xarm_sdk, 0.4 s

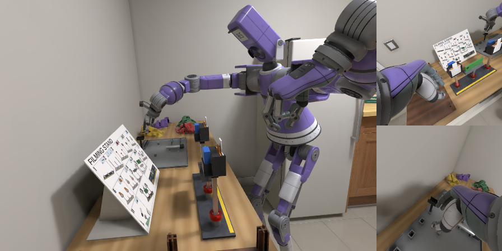R 638 -366 979, 30 -10 -95, -20 -98 4, 40, tips 15 19 124, 24 74 125, 6 75 125, -10 40 66. L 533 452 1160, -13 -22 -97, -86 51 0, 13, tips 15 -33 124, 24 -60 126, 6 -61 125, -10 -40 66. Base. Camera 914 755 1283, -42 -87 -25, -89 45 -6
right.set_servo_cartesian([638.0, -366.0, 979.3, 177.4, -18.4, -10.7])
right.set_gripper_position(356)
right.move_thumb(15.0, 19.1, 124.1)
right.move_index(23.5, 74.0, 125.4)
right.move_middle(6.3, 74.6, 125.0)
right.move_ring(-10.0, 40.4, 66.0)
left.set_servo_cartesian([532.5, 452.0, 1159.8, 180.0, -15.1, -120.4])
left.set_gripper_position(112)
left.move_thumb(15.2, -32.9, 124.0)
left.move_index(23.8, -60.4, 125.6)
left.move_middle(5.9, -60.8, 125.2)
left.move_ring(-10.0, -40.1, 66.0)
base.move(0.0, 0.0, 0.0)

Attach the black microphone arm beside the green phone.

right.set_servo_cartesian([653.2, -455.2, 947.9, 179.7, -21.4, -23.5])
right.move_thumb(15.1, 18.8, 124.1)
right.move_index(23.5, 74.6, 124.6)
right.move_middle(6.2, 74.7, 124.9)
right.move_ring(-10.0, 40.4, 66.1)
left.set_servo_cartesian([532.5, 452.2, 1159.9, 180.0, -15.1, -120.4])
left.set_gripper_position(110)
left.move_index(23.8, -61.0, 125.7)
left.move_ring(-10.0, -40.1, 66.1)
base.move(-0.2, -0.1, 0.0)
